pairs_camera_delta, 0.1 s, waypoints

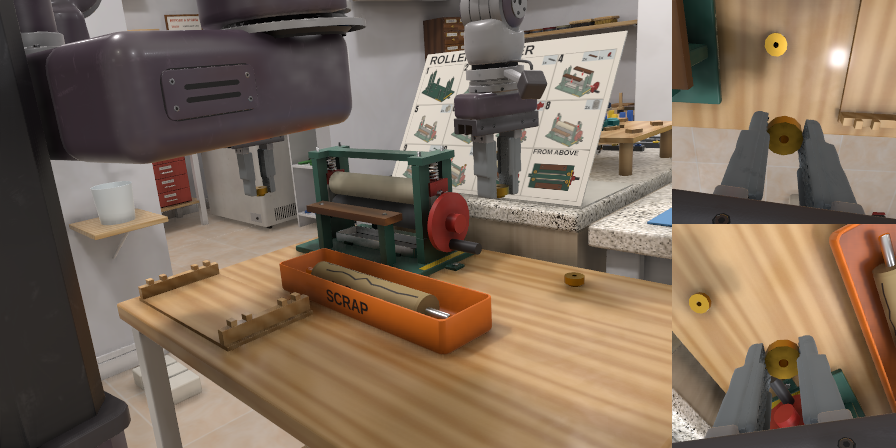R 212 -50 745, 10 96 26, -92 19 -35, 24. L -132 -64 980, 10 96 25, -82 22 -52, 26. Base. Camera 324, -10 -96 -26

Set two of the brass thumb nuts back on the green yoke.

R: position x=-18 y=-78 z=+37 rotation rx=-5.0 ry=-47.0 rz=-12.8 grip=-24 | L: position x=+46 y=-73 z=+33 rotation rx=-4.0 ry=-37.3 rz=-9.7 grip=-26 | base forward=+1 left=-1 turn_left=+0.0
